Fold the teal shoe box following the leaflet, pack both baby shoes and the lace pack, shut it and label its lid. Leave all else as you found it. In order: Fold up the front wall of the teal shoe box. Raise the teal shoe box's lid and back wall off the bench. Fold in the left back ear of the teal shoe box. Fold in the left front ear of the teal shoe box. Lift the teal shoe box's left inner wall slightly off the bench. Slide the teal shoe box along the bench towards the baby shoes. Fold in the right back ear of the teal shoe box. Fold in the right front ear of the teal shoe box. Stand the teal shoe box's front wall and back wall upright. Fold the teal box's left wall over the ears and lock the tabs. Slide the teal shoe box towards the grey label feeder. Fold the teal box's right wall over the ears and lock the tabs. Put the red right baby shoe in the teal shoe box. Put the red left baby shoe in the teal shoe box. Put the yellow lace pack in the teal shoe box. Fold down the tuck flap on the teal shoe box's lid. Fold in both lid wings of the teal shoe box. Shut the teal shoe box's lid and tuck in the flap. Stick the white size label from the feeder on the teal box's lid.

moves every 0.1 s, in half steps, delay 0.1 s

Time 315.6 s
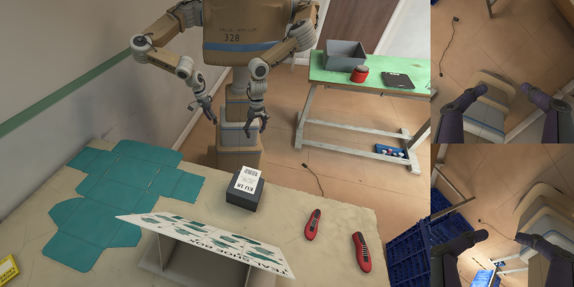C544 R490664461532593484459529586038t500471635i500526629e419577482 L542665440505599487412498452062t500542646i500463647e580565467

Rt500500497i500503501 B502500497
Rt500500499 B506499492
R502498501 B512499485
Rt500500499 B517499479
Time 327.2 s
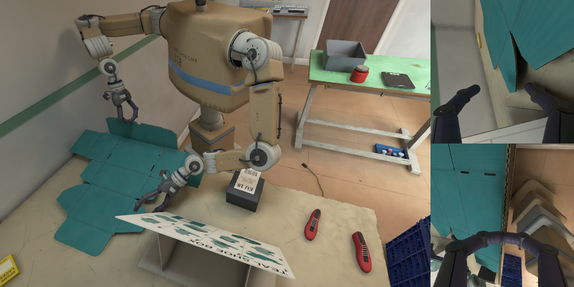C544 R403637431515596478531517593000t500494630i500508629e367559492 L431667342426542447534591525074t500546646i500455646e534619363

hold
L501494502
R499496502
hold
L499496502
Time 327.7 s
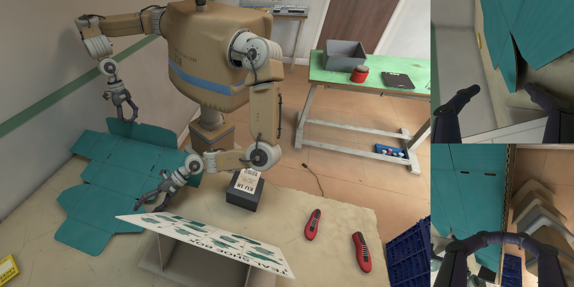C544 R403637431515596478531517594000t500494630i500508629e367559492 L431667343426542447534591525074t500546646i500455646e534618363

hold
hold
L478500496500512500500
L454502493500522500500
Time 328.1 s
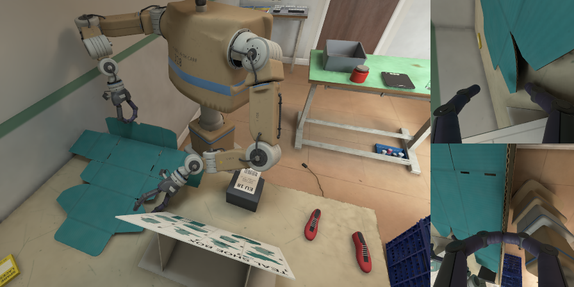C544 R403637431515596478531517593000t500494630i500508629e367559492 L431667343426542447534591525074t500546646i500455646e533618363

L440502497500526500500
R501504502 L442498506500522500500
R503536505495500503500 L462496508
R505570510489502503500
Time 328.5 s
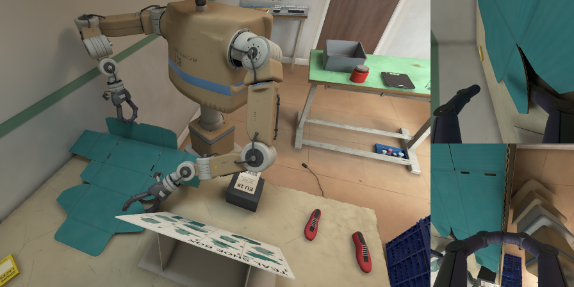C544 R403637431515596478531517594000t500494630i500508629e367559492 L420667342419542459537591519074t500546646i500455646e528616360

R506588514484504504500 L499496504502502501500
R506586516482504505500
R506574516486502504500
R506560514491502504500
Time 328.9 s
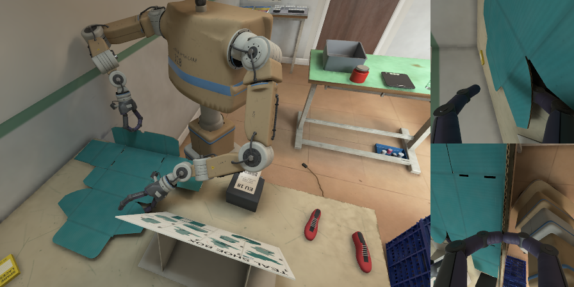C544 R403653433512594469532526591000t500494630i500508629e367572498 L418667343418542461538591519074t500546646i500455646e527616360

R504536509 L502498501
hold
hold
hold
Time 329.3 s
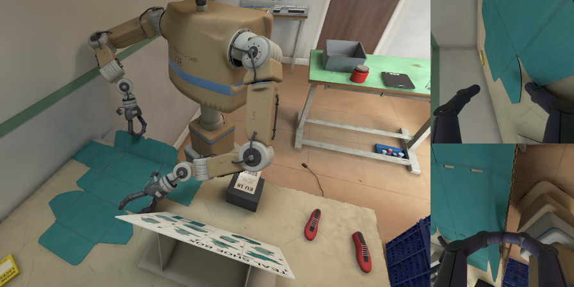C544 R404662434510593465532530590000t500494630i500509630e368579502 L418667343418542461538591519074t500546646i500455646e527616360

Rt500512492i500481486
Rt500504497i500493496
Rt500499500i500501500
Rt500497500i500503500
Rt500494500i500506500
Rt500483501i500518500
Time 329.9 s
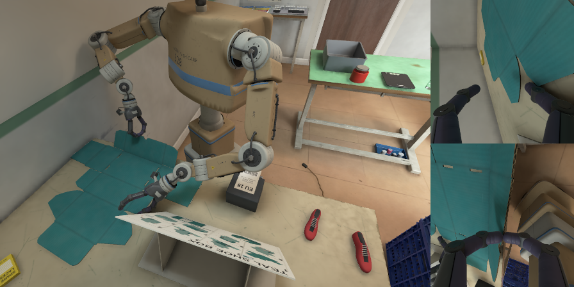C544 R404662434510593465533530590001t500492630i500510630e368579502 L418667343418542461538591519074t500546646i500455646e527616360

Rt500484502i500514501
hold
R502498501i500503500
Rt500499500
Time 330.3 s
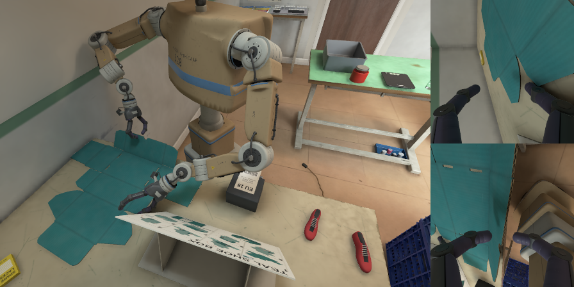C544 R404662434511593465533530590031t500476631i500524631e368579502 L418667343418542461538591519074t500546646i500455646e527616360

Rt500500499
hold
Rt500500499
hold
R501494502
R504480507500506500500
R506464514500510500500
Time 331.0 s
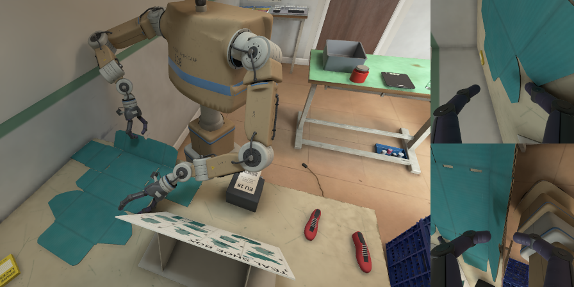C544 R404661435511593465533530589032t500475630i500524630e368579502 L418667343418542461538591519074t500546646i500455646e527616360

R509448519500508500500
R508442515501508498500
R500460485503526490500
R491482454505548483500e504488457
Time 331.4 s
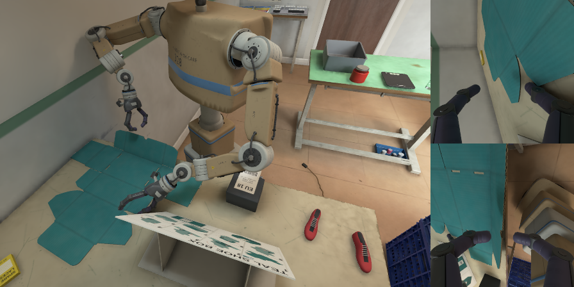C544 R405651437509593464540530587032t500475630i500524630e367573503 L418667343418542461538591519074t500546646i500455646e527616360

R485494435504562478500e506492450
R485498431503566476500e510502453
R486518433500564473500
R486544433496562470500
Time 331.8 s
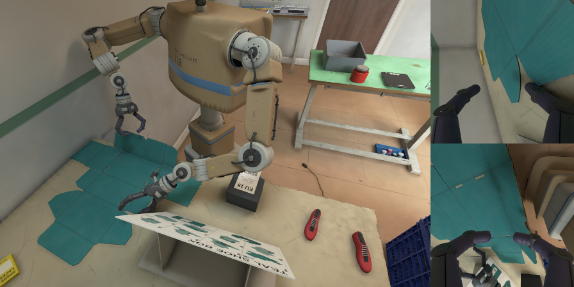C544 R402651424508593463577518562032t500475630i500524630e368572495 L418667343418542461538591519074t500546646i500455646e527616360

R484568433491560468500
R484578433489556468500
R489554459489536480500
hold
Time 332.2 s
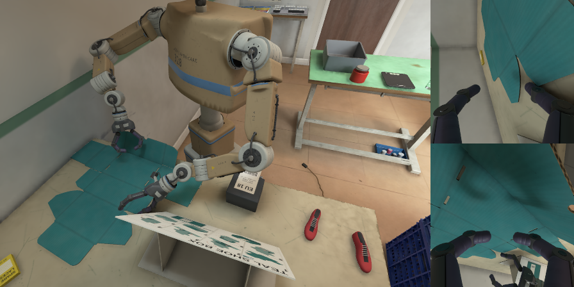C544 R398665410512588455596500527032t500475630i500524630e372584491 L418667343418542461538591519074t500546646i500455646e527616360

hold
R503498503500500500500
hold
hold
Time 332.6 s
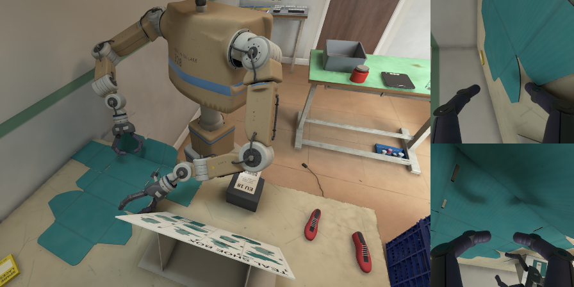C544 R398666409512588453597500524032t500475630i500524630e373587492 L418667343418542461538591519074t500546646i500455646e527616360

R494458513504476522500 L509472505
R490426528506450545500 L521448508498498499500e521482479
R498424551504438557500 L540446505498488499500
R518456574500436558500 L552462499500478500500
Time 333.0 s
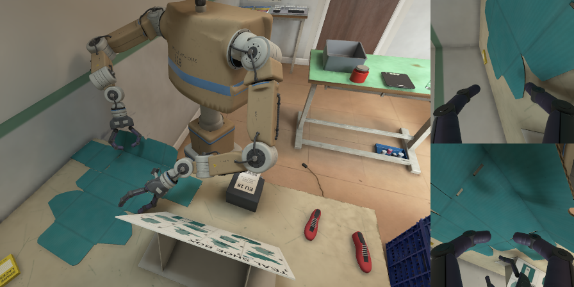C544 R397657413504590457588517544032t500475630i500524630e371580490 L421661344419542460538591519074t500546646i500455646e530614358

R535480596494436557500 L559474496500472500500
R542498600491440554500 L556476493499472502500
R536518575486456542500 L538486499499480502500
R525534536484476527500e508564573 L515494500
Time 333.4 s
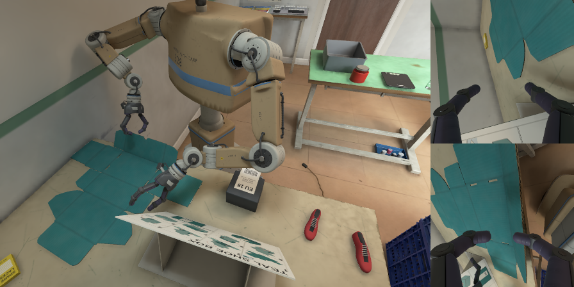C544 R403654431489586451550548572032t500475630i500524630e368577496 L432656342427542446534591526074t500546646i500455646e535615359

R507546512485490516500e517568584
R493552494488496511500e522562569
R486544483492500506500
R492524485495500503500
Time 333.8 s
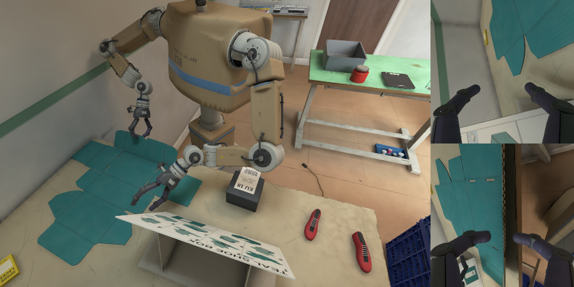C544 R404664432484580443539559571032t500475630i500524630e371590510 L433656342428542445533591526074t500546646i500455646e535617360

hold
hold
hold
hold
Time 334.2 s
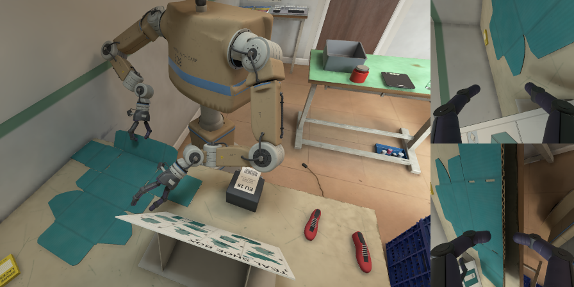C544 R403666431483579442538560570032t500475630i500524630e373592512 L433656342428542445533591526074t500546646i500455646e535616360

Rt500504500i500497500
Rt500505500i500495500
hold
Rt500503500i500495500
Rt500502500i500495500
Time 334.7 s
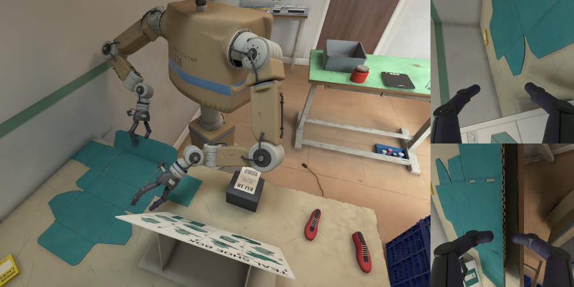C544 R403666431483579442539560570024t500479630i500520630e373592512 L433656342428542445533591526074t500546646i500455646e535616360

Rt500502500
Rt500503500i500495501
Rt500504500i500495500
Rt500504500i500495500
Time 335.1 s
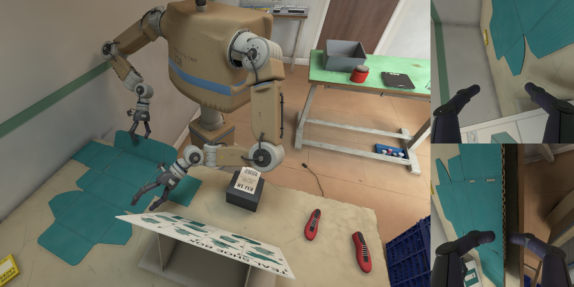C544 R403666431483579442539560570017t500482630i500515630e373592512 L433656342428542445533591526074t500546646i500455646e535616360

Rt500504500i500495500
Rt500504500i500495500
Rt500504500i500495500
Rt500504500i500495500
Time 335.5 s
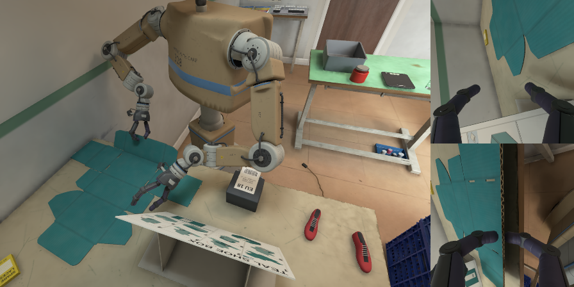C544 R403666431483579442538560570007t500487630i500510631e373592512 L433656342428542445533591526074t500546646i500455646e535616360

Rt500504500i500496500
Rt500502500i500499500
Rt500504496i500492494
Rt500510492i500483487
Rt500515488i500476480
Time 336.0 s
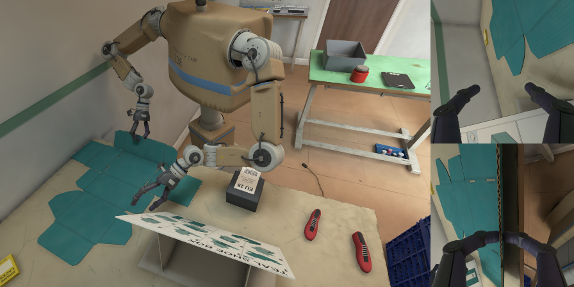C544 R403666431483579442538560570000t500490631i500507631e373592512 L433656342428542445533591526074t500546646i500455646e535616360

hold
Rt500515489i500476481
hold
hold
R502496501
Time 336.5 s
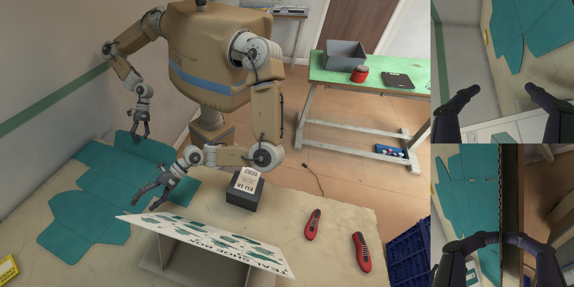C544 R403666431483579442538560570000t500491629i500506630e372592512 L433656342428542445533591526074t500546646i500455646e535616360

R501480496505500497500
R500458492510498493500
R496444491515498492500
R495442494519498493500
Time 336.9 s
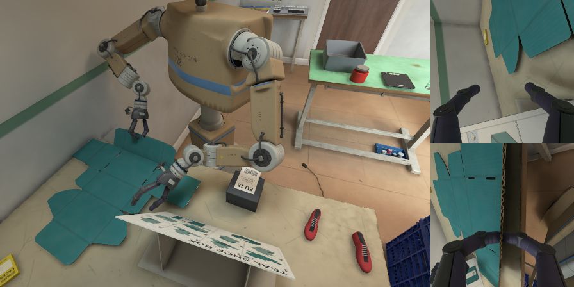C544 R403661429486582445539556573000t500491629i500505630e371589508 L433656342428542445533591526074t500546646i500455646e535617360

R498442501518496495500
R500442508516492496500
R504444514513490498500
R504444514513488498500
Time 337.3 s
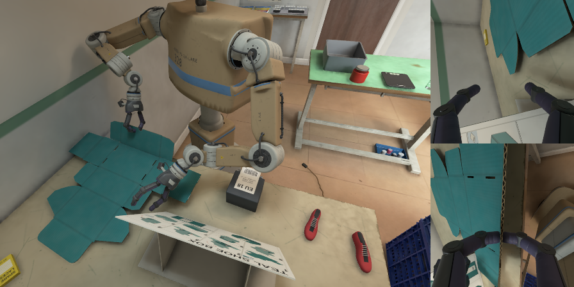C544 R403650430492588453538546580000t500491629i500505630e368577497 L433656342428542445533591526074t500546646i500455646e535617360

R507442512511488497500
R507442510512488495500e494434492
R507444512512488495500e497426495
R507444512512488495500e499430498
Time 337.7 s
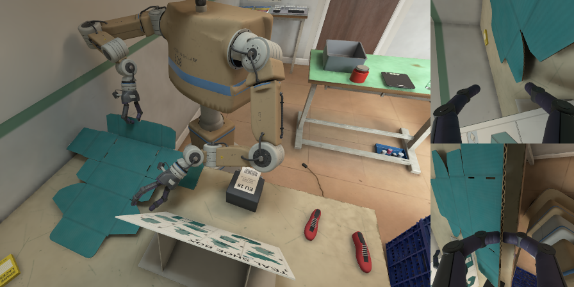C544 R404639432497592460532539586000t500491629i500505630e367566494 L433656342428542445533591526074t500546646i500455646e535617360

R505460510509492498500e501460498
R503480505504496499500e501486498
hold
hold
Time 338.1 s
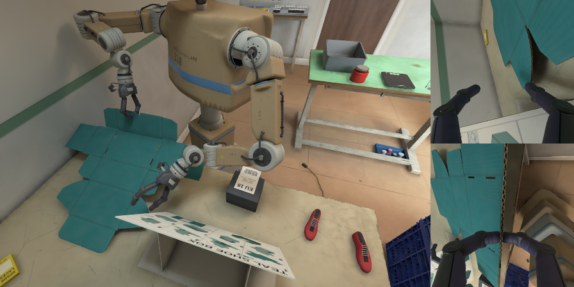C544 R405633434500594465528534590000t500491629i500505630e367556493 L433656342428542445533591526074t500546646i500455646e535616361

L505510510500502500500
L509528519500504500500
L505544518500506500500
L493548508500510500500
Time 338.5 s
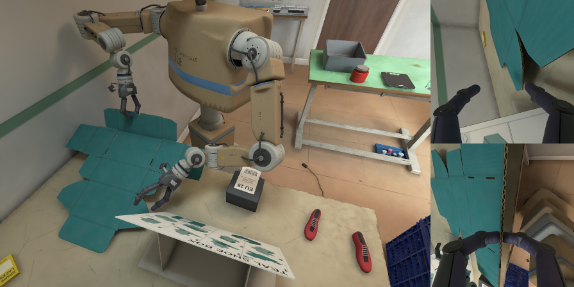C544 R405633434501594465528534590000t500491629i500505630e367556493 L434660344427542446533591526074t500546646i500455646e536617362

L474536495500514500500
R501502502 L458518486500516500500e475490480
R503526505493500502500 L445504488501518498500e465486477
R505554510489500503500 L443500496501518498500e463488483
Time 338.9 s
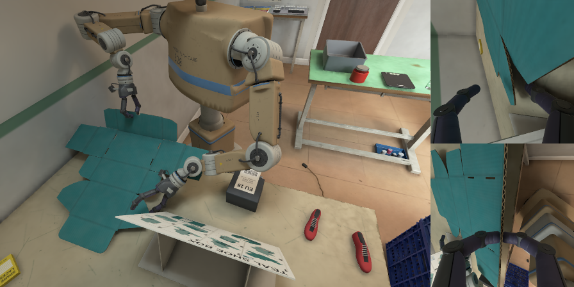C544 R405634434500593464528534590000t500491629i500505630e367557493 L427667343422542453536591522074t500546646i500455646e533617361

R507572512484502504500 L461496499500512500500
R506582514480502505500
R508584515477502506500
R508582517476502505500
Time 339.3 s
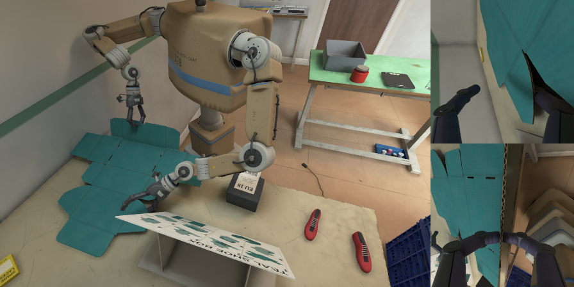C544 R406649435498589454528545585000t500491629i500505630e367571500 L420667342419542458537591519074t500546646i500455646e528616359

R508574517476502505500e533592616
R501560517479504506500e537572602
R497536512486502506500
hold
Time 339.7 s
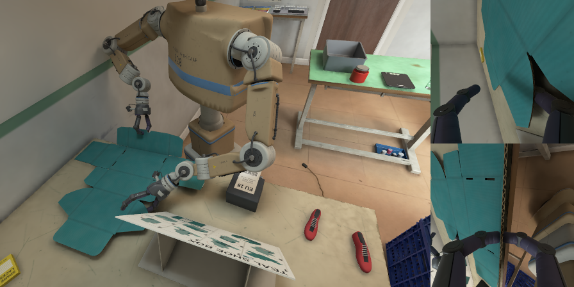C544 R407664438494582443528556578000t500491629i500505630e372590519 L420667343419542458537591519074t500546646i500455646e528616359

hold
hold
hold
hold
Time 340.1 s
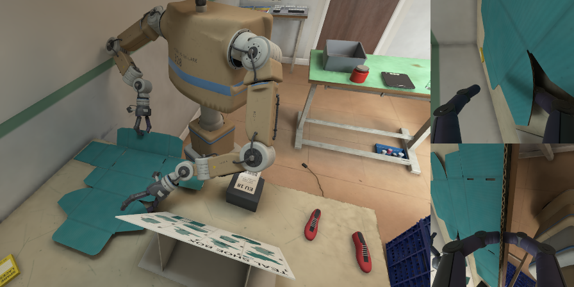C544 R406664438493581441527558577000t500491629i500505630e374592523 L420667342419542458537591519074t500546646i500455646e528616359

hold
L504498501t500499501
R502498501499502502500
hold
hold
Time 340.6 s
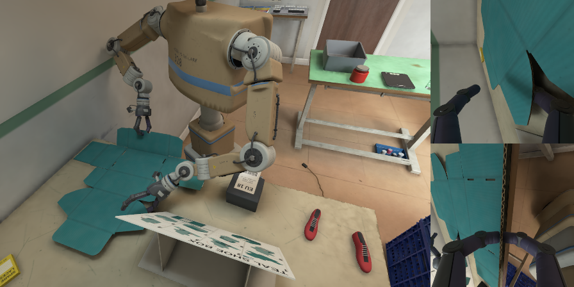C544 R406664438493580441527559576000t500491629i500505630e374592523 L420667343419542458537591519074t500545647i500455646e528616359

hold
R502498501500500500500t500508495i500487491
Rt500500501i500499500
Rt500498500i500502500 Lt500500499
Rt500496500i500504500
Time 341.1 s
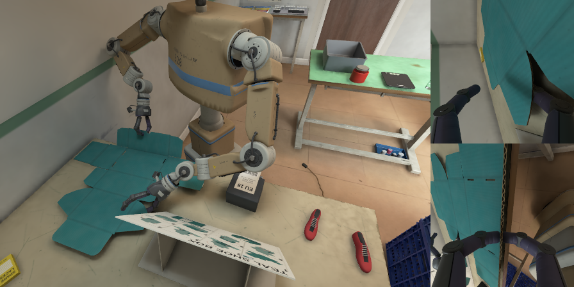C544 R406664438493580441527558576000t500490630i500506631e374592523 L420667343419542458537591519074t500545647i500455646e528616359

Rt500489499i500512499
Rt500482500i500520499
Rt500488500i500516500
Rt500495500i500509500
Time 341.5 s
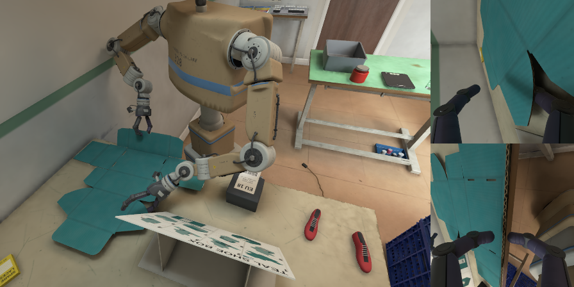C544 R406664438493580441527559576026t500477630i500519630e374592523 L420667343419542458537591519074t500546646i500455646e528616359

Ri500502501
hold
hold
hold
hold
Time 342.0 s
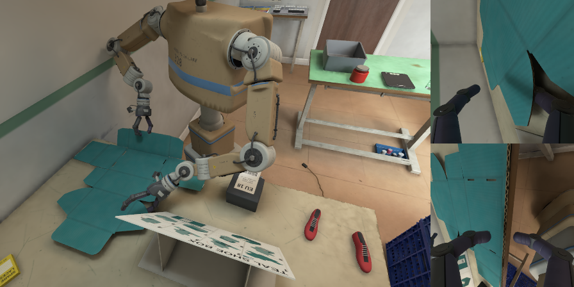C544 R406664438493580441527559576032t500475630i500524631e374592523 L420667343419542458537591519074t500546646i500455646e528616359

hold
R504488509
R505472520
R511456520505500497500
R517448507514504494500
R504454480521518485500
